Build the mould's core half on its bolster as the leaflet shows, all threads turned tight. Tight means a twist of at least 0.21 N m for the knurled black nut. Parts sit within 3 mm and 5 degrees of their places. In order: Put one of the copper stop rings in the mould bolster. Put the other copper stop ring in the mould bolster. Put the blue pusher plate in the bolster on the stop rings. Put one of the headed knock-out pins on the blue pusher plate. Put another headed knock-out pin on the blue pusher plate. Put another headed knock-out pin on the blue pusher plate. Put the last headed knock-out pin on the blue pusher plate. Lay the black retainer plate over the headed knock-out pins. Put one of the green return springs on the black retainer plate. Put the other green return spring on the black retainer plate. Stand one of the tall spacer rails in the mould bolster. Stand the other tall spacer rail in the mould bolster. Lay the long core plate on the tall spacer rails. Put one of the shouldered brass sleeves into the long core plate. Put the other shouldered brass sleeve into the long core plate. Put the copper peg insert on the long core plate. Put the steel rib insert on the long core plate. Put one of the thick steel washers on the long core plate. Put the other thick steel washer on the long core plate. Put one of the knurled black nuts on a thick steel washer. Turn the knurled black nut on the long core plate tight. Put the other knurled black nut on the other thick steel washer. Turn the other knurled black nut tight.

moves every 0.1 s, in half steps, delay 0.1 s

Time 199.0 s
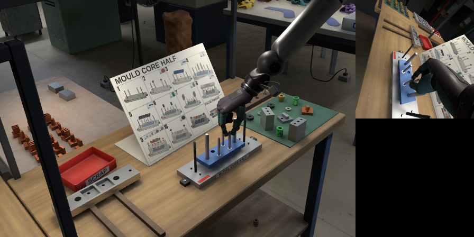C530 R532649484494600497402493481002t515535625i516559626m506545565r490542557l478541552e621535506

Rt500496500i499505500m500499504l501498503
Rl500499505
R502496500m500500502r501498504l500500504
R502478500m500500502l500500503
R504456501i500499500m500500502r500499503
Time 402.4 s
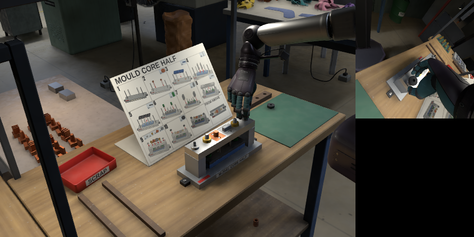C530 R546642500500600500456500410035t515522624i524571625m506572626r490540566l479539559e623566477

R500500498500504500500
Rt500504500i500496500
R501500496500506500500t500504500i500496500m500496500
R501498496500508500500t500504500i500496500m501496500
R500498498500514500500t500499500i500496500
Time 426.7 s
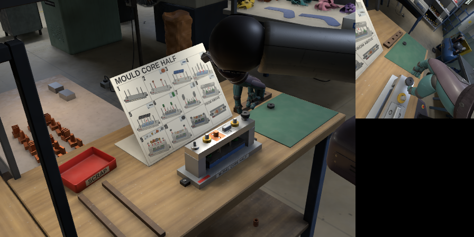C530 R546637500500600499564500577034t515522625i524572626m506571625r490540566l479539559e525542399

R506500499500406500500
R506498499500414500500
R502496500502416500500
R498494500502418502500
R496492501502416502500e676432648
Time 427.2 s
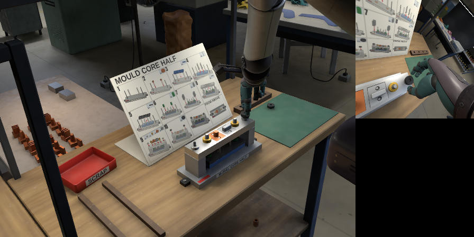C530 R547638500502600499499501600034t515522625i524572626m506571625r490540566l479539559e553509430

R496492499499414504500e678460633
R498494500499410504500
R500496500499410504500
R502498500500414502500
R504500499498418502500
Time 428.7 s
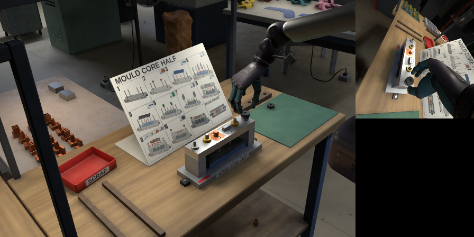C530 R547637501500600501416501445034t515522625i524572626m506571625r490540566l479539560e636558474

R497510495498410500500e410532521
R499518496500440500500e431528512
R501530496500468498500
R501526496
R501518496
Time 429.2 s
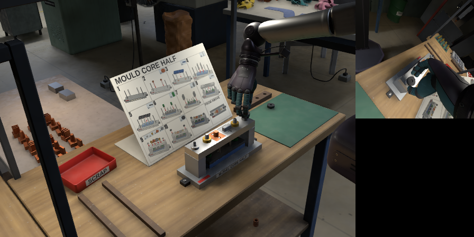C530 R546641500500600500456500410034t515522625i524572626m506571625r490540566l479539560e623564477

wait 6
R500498498
hold
hold
R500498498500502500500t500505500i500494500m500495500
R500498498500504500500
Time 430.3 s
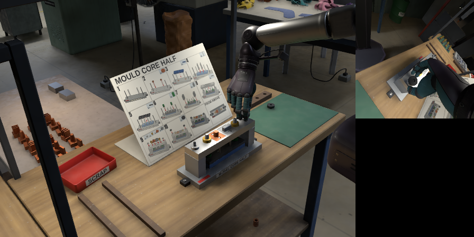C530 R546643500501600500456500410034t515522625i524571626m506571625r490540566l479539560e622564477

R500498498500506500500t500506500i500493500m500495500
R500498498500508502500t500500499i499493500m500495500
R500498498500512502500i500493500m500495500
R500498498500524500500i500498500m500495500
R500500500502558500500t500509498i499496498m500498498r500500499
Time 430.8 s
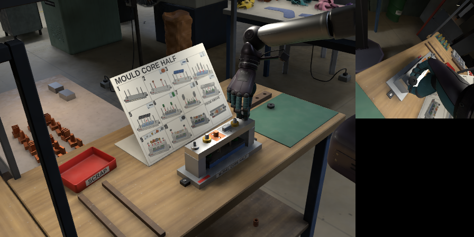C530 R546642500500600500450500413025t515524624i524563626m507564626r490540566l479539560e625564477

R502500500502598500500t502523494i498491496m499493496r500500497l500500498
R502498500502624500500t503533489i497485494m499488494e606464472
R502498498500634502500t503533488i497483494m499486494r500500497l501500497
R500498498500632502500t504531488m499485493r500500497
R498500498502626502500r500500497l501501498
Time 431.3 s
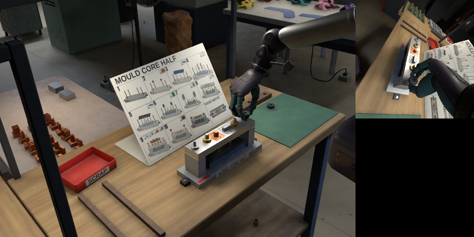C530 R546643500501600500404501474020t515529624i524563625m506564625r490540563l479539557e642553471

R498500498502614502500r500500497l500500498
R499500496500600502500r500500497l500500498
R499500496500590502500e283332452
R500498498500588500500r500501497l500501498
R500498500502588498500
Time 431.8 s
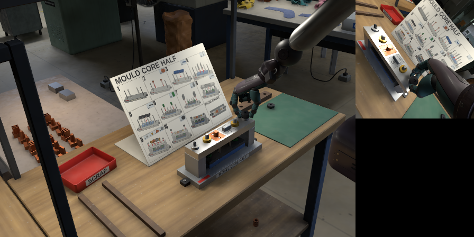C530 R546643500500600498414501551020t512529624i524562625m505565625r490540559l479540554e609515464

R502498500504590499500
R502498500504590499500t507530488m500484493r500501499l500501498
R502500500502590498500
R504500501500588498500
R502500498500582498500i497482493r500501499
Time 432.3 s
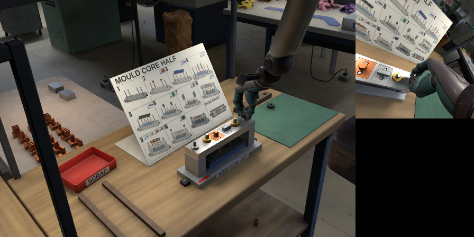C530 R546643500500600499473500596020t516529624i524563626m505564625r490541557l478541551e566509444

R502500498500570498500
R502500498502562498500
R502500498500556498500t503530488m500485494r499501499
R502500498500554498500
R500498498500554498500e396652359
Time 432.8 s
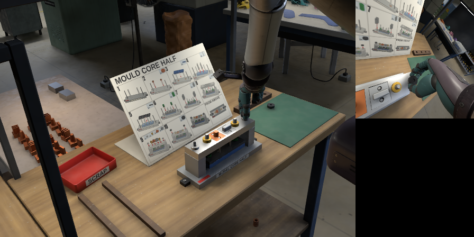C530 R546643500500600499517501598020t516529624i526562626m506564625r490542556l478541551e534526414

R500498498502554498500
R502498498502554498500
R502498498502554498500e472616445
R502498498500556500500
R502498498500556500500
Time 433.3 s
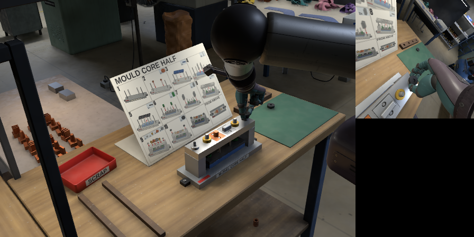C530 R546643500500600500556500583020t515529624i525562626m506565625r490542556l478541551e523553397

R504498499500556500500
R504498499500554500500e498552512
R502498498500554500500
R502498498500554500500
R502498498500554502500
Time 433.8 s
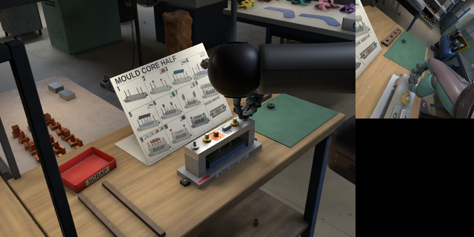C530 R546643500501600501585499553020t514529624i526562626m506565625r490542556l478541551e523564399

R502498498500554502500
R502498498498556502500
R502498498498556500500t506529488m500484492r500501500
R502498498498554500500
R502498498500554502500e512512552
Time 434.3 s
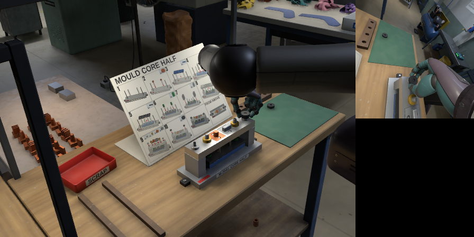C530 R546643500501600500599499514020t515529624i526562626m507565625r490543556l478541551e525566410

R502498498500554502500i495481493
R502498498500554502500
R502498498500554502500
R502498498500554502500
R502498498500554500500
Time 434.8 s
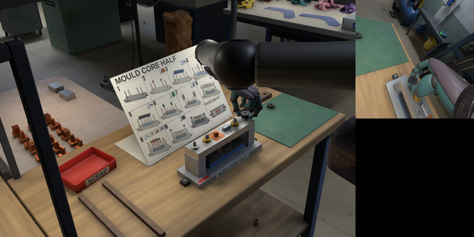C530 R546643500500600501596500472020t517529624i524563626m507564625r490543556l478541551e528567421

R502498498500544500500
R502498498500528502500t502529488i496480492m499485493
hold
hold
hold
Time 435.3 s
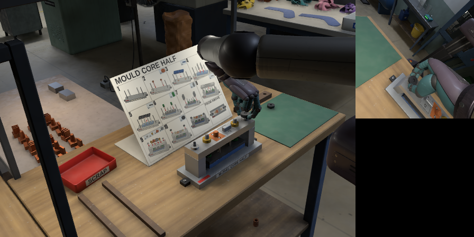C530 R546643500500600501586500450020t517528624i524563626m507564625r490543556l478541551e531566427

hold
R500496498498492500500t501517495i498489496m499492497
R500496498498482500500t500502500i500499500m500499500
R500498498500452500500t500498500i500502500m500502500e481510451
R502498498500420500500t500496500i500503500m501504500
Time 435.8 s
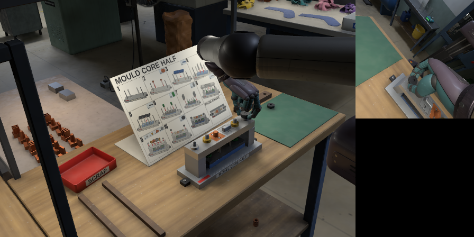C530 R546643500500600500591500459023t518527624i524565626m507565625r490543556l478541551e529566425

R502498498500398500500t499494499i499508499m500507499r500499502l500499501
R502498500500388500500t498494500m500507500r500498503l500499503e472492393
R504498501500386500500t498497500i500506499m499503500r500497505
R506498501502386498500t498500501i500501500r500499506l501499506e484478405
R504498501502388498500i501499500r500500504l501500504
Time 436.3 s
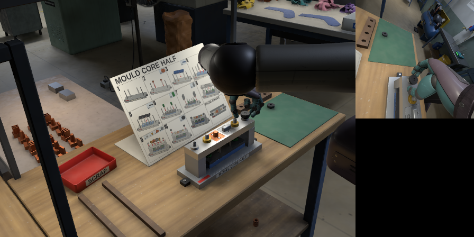C530 R546643500499600499593501537037t516521624i523573625m507572625r490540561l478540554e523564403

R504496501502388498500r500500504l500500503
R504496499502392498500r500500502l500500502e505406481
R506498499502398498500i500499500r500500502
R506496499502424498500r500500502
R506494499502458498500
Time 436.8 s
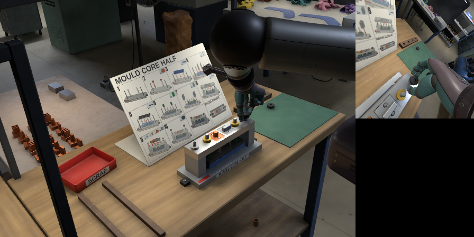C530 R546643500500600499540501591035t515522625i524571625m506571625r490541565l478540559e525542402

Rl501499501
hold
hold
hold
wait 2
R506500501
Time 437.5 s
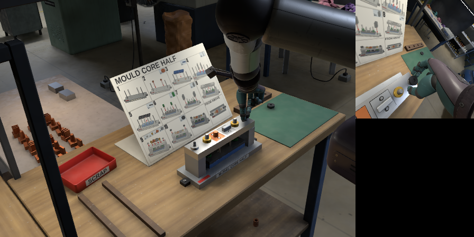C530 R546643500500600500534500594034t515522625i524571625m506571625r490540566l479539560e527538404

hold
hold
R504498501
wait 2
R502498498502502500500t500506499i500495500m500496500
R502498498502504500500
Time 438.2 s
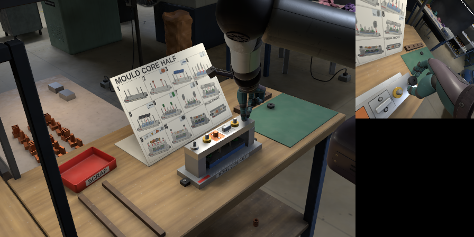C530 R546643501500600500535500594033t515523625i524570625m506571625r490540566l479539560e527538404

R502498498500504500500t500506500i500495500m500496500
R504498501500506500500t500499500i500495500m500496500
R504500501500512502500i500495500m500496500
R504500501500520502500i500495500m500496500
R502500498500532500500i499500500m500496500
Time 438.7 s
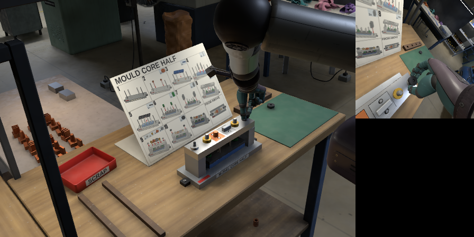C530 R546643501500600500542500591025t515524624i524563626m506564625r490540566l479539560e525543401

R502500498500542500500m500495500
R503500496500550500500t501513497i499494498m500496498r500500499l500500499
R502498498500552500500t502524493i498486496m499490495r500500497l500500497e492578485
R502498498500554500500t504532488i498482494m499485492l501500497
R502498498500554500500t504530489r500500497
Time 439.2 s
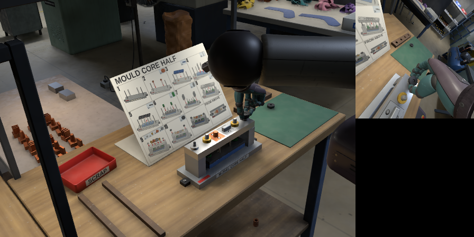C530 R546643501500600501571500571021t514527624i524562625m506564625r490540564l479539557e523559396

R504498499500554500500t504530489i497483494m499483493r500500497l501501497
R504498499500554500500
R502498498500552500500t505530489r500500497
R503498496500552502500r500500497l500500498
R503498496498552502500
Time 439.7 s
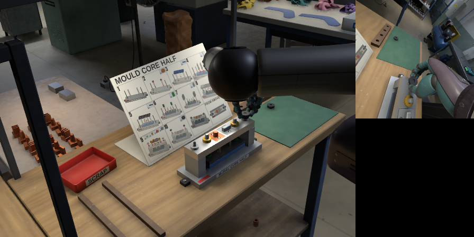C530 R546643501500600501593499537020t514527624i524562626m507564625r490540560l479540554e523565402

R502498498498554502500e509514548
R502498498498554500500r500501498l500501498
R502498498500554500500
R503498496500554502500
R503498496500552502500t507530489m499483492r500501499l500501499
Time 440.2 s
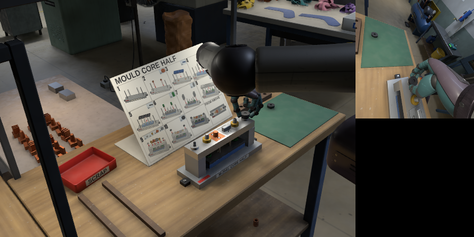C530 R546643501501600501600499496020t512527624i524561625m507564626r490541557l479541551e526567413

R503498496500542502500
R503498496500530502500t509530489r499501499
R501498496500522502500
R501498496498518502500t511531488r499501499
R500498498498518502500
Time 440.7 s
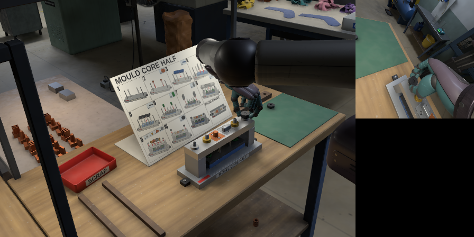C530 R547643501501600501596500473020t511527624i524561625m507564626r490542556l478542551e528567420

R500498498500518502500
R500498498500518502500
R501498496500518500500
R502498498500494500500t512531488i496484493
hold
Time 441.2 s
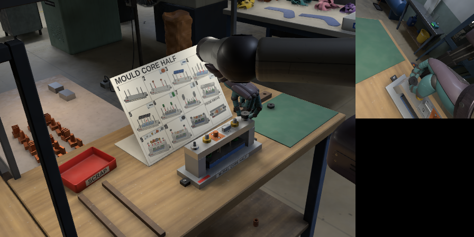C530 R547643501501600500593499463020t511527624i524561625m507564626r489542556l478542551e529567423

R502498498
Rt513531488
hold
hold
hold
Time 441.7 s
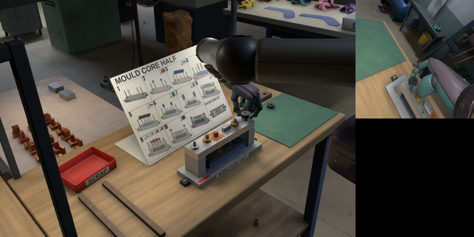C530 R547643501501600500595499468020t513527624i523561625m507564626r489542556l478542551e528566422

hold
hold
hold
Rt513532487
hold
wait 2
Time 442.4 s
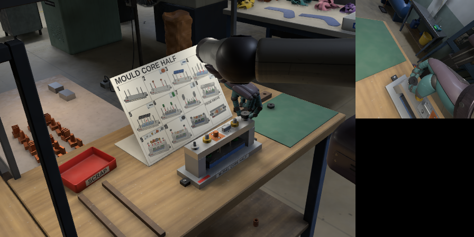C530 R547643501501600500595499468021t514527624i523561625m507564626r489542556l478542551e528566422

hold
hold
hold
hold
hold
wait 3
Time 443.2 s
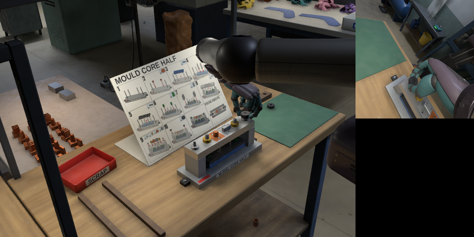C530 R547643501501600500595499468021t516527624i523561625m507564626r489542556l478542551e528566422

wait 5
Rt509531487
hold
hold
hold
hold
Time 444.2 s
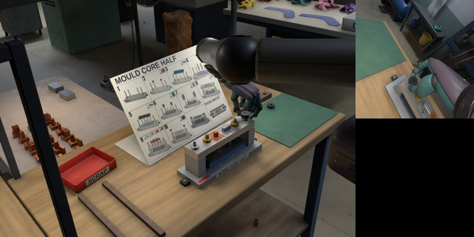C530 R547643501501600500595499468020t516527624i523561625m507564626r489542556l478542551e528566422

hold
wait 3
R502498498500504500500
R502498498500510500500
R502498498500518500500
R502498498500522502500
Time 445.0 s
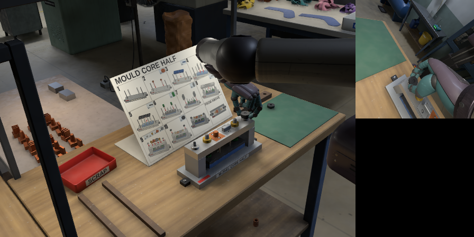C530 R547643501501600500594499466021t516527624i523561625m507564626r489542556l478542551e529566423

R502498498500524502500
R502498498500520502500
R502498498500514500500
R502498498500510500500
R502498498500510500500
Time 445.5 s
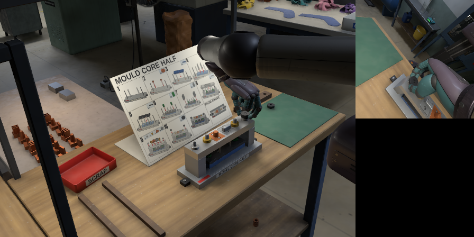C530 R547643501501600500589499454021t514527624i523561625m507564626r489542556l478542551e530566427

R502498498500500500500
hold
hold
hold
hold
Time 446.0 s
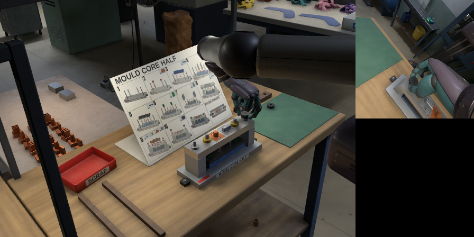C530 R547643501501600500589499454021t514527624i523561625m507564626r489542556l478542551e530566427

hold
hold
hold
hold
hold
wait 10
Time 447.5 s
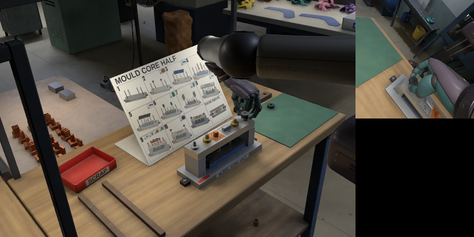C530 R547643501501600500589499454021t514527624i523561625m507564626r489542556l478542551e530566427

hold
hold
hold
hold
hold
hold
hold
Rt511531488
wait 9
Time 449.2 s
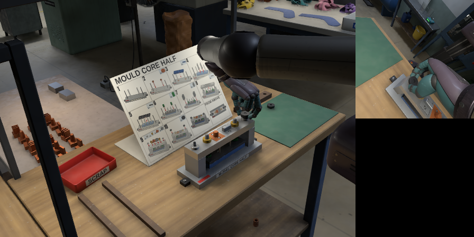C530 R547643501501600500589499454021t515527624i523561625m507564626r489542556l478542551e530566427

hold
hold
Rt510528490i498485495m498484493
Rt505513497i499493498m499493497
Rt500499500i500501500m501500500
Rt500497500i499503500m501503500
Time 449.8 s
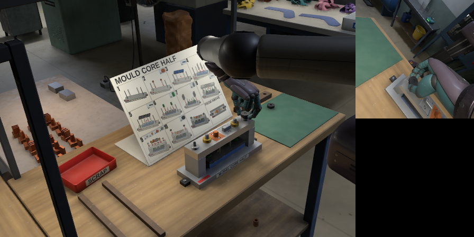C530 R547643501501600500589499454022t515526624i524562626m506564626r489542556l478542551e530566427

Rt500496500i499504500m501505500
Rt501492500i500511500m500509500r500498502l500499501
Rt500494500i500511499r500498506l501498506
Rt500497500i500508499r500500505l500499504
Ri500502500m500501499r500500503l500499503
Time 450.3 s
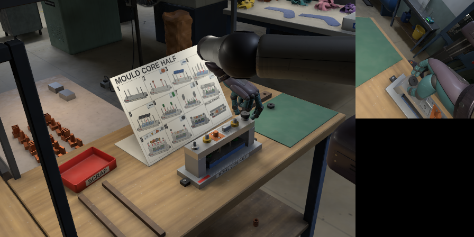C530 R546643501501600500588499453040t515519624i524574625m507574626r490541561l478540555e530566427

Rt500501500r500500502l500500502
hold
R504486501i500499500r500500502
R504468501r500500502l501500502
R509434507500492500500r500500502
R515404521500480500500r500500502
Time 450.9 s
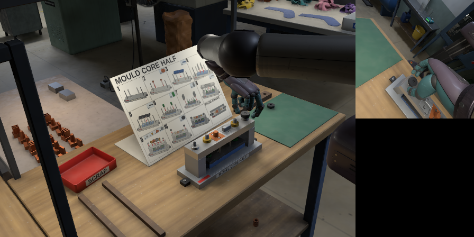C530 R547639501501600500588499453039t515520624i524573625m507574625r490541564l478540558e530563426

R533402550500456500500l500500501e499458496
R550422581500430502500r500500501e502470502
R565454607500408500500e503488505
R571478620500396500500l501499501
R572496624502392500500
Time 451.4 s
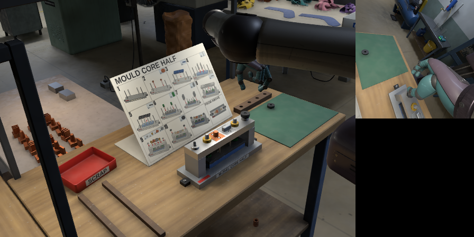C530 R555623516500600500600500497039t515520624i524573625m507574625r490541566l478540559e531556427

R574506625502390500500
R574520623502392500500
R574532623502392500500e553456579
R571552616502398500500
R566570609504404501500
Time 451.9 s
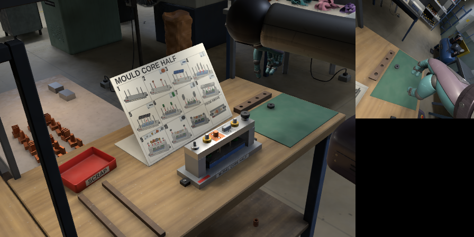C530 R571627543500600498570501572039t515520624i524573625m507574625r490541566l479539560e540547441

R556590594504418501500
R547606578504432501500
R534618556504450503500
R523624538504468503500
R511608520504482503500
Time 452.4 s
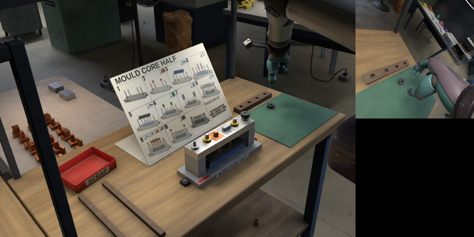C530 R582649561501600499522501598039t515520624i524573625m507574625r490541566l479539560e565547464

R503580507
R500546500
hold
hold
hold
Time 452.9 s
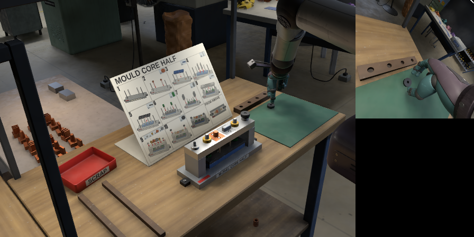C530 R583662563500600500517500599039t515520624i524573625m507574625r490541566l479539560e569554468

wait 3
R501500496
hold
hold
R500498498
hold
hold
R500506500
